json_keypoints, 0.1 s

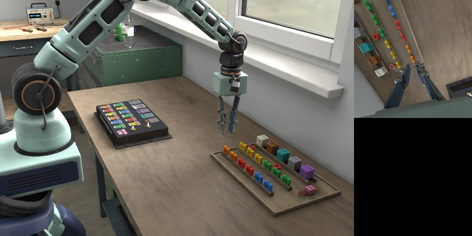R 596 18 120, -1 -2 -100, -99 13 1, 21. Base. Camera -14 -897 645, 38 83 -41, 91 -42 0
{"arm": {"points": [596.8, 20.6, 239.5, 615.7, 15.7, 119.4, 575.4, 21.0, 119.7]}, "base": [0.0, 0.0, 0.000]}

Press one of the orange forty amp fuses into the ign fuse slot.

{"arm": {"points": [596.6, 20.6, 225.1, 617.0, 19.1, 105.2, 576.3, 19.5, 105.1]}}
